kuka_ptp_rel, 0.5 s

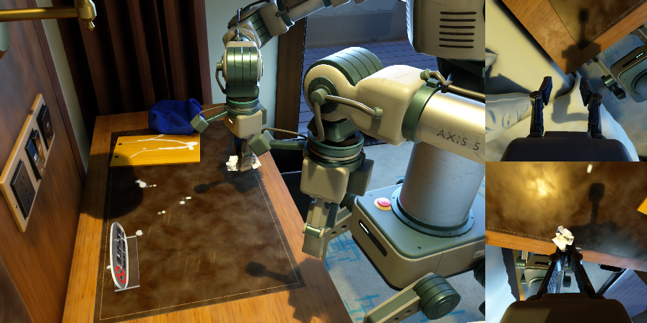R joints 75 31 -72 111 62 -98 64, 470 -92 589, 0 0 -100, 16 -99 0, 2. L joints 102 58 -87 122 84 -89 19, 465 232 690, 1 -1 -100, -72 -70 0, 50. Torso joints 121. Base. Camera 690 577 1090, -25 -78 -58, -95 31 -1

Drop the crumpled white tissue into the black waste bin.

R: PTP_REL {A1 -0.84, A2 3.15, A3 0.78, A4 2.38, A5 1.07, A6 0.57, A7 -1.49}
R: GRIP(0.0)
L: PTP_REL {A1 0.03, A2 -0.03, A3 0.00, A4 0.06, A5 0.00, A6 -0.04, A7 0.09}
